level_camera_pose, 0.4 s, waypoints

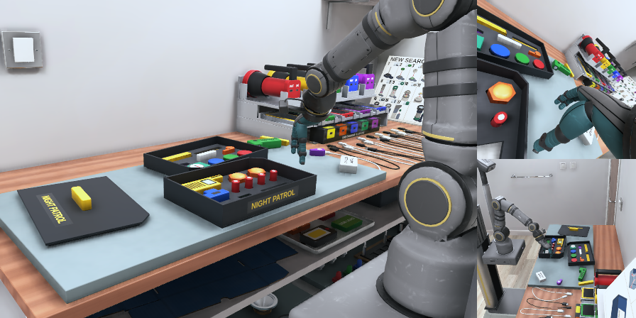R 149 272 964, -4 100 0, -5 0 100, 69, tips 13 -3 105, 18 80 106, 3 79 106. Base. Camera 360, 1 29 96, 100 -4 0
R537568491496600500495500600069t500500500i500500500m500500500 B500500500

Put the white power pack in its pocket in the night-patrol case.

R574569518500600500525500597081t500488495i500512497m500515498
